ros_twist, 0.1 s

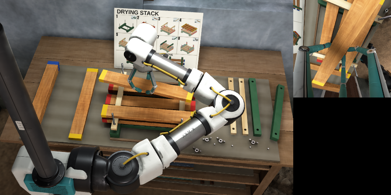R 505 -217 193, 0 1 -100, -98 19 0, 46, tips 0 -46 199, 15 15 196, -14 15 196. Base. Camera -348 -327 1302, 59 7 -81, 10 -99 -1

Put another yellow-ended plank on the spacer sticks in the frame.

twist: {linear: {x: -0.004, y: -0.040, z: -0.153}, angular: {x: 0.00, y: 0.01, z: 0.43}}
gripper: {position: 0.031}
thumb: {thumb_x: 0.000, thumb_y: 0.000, thumb_z: 0.000}
index: {index_x: 0.000, index_y: 0.000, index_z: 0.000}
middle: {middle_x: 0.000, middle_y: 0.000, middle_z: 0.000}
cmd_vel: {linear: {x: 0.000, y: 0.000}, angular: {z: 0.00}}
